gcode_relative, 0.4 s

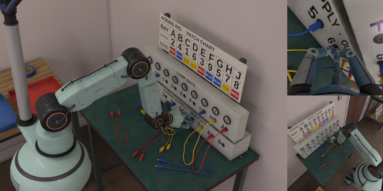R 651 -70 832, 89 0 -46, 23 -86 45, 1, tips 0 -10 145, -3 -2 140, -5 9 145. Base. Camera -317 -1074 2090, 44 64 -63, 82 -57 0

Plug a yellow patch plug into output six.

G91 G1 X-1.9 Y-0.9 Z1.2 A0.0 B0.0 C0.0 S0.0
M100 (thumb) 0.0 -8.4 9.2
M100 (index) 15.2 8.2 16.2
M100 (middle) -14.5 7.8 15.5
